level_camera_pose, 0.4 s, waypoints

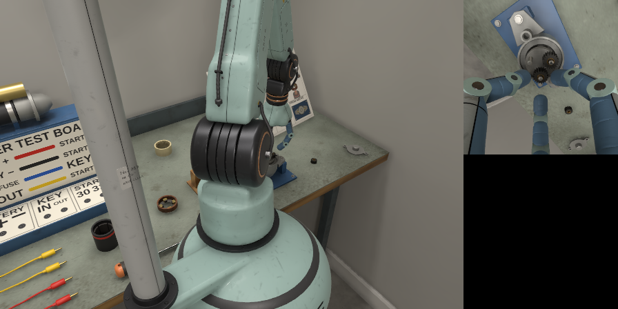R 116 614 884, -2 100 0, 44 1 90, 28, tips 0 -21 146, 18 11 147, -20 11 147. Base. Camera 744, 0 59 81, 100 1 0
R529654471498600500544501590028t500500500i500500500m500500500 B500500500

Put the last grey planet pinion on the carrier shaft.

R536650475498600500544501590033t500498500i503501500m499500500
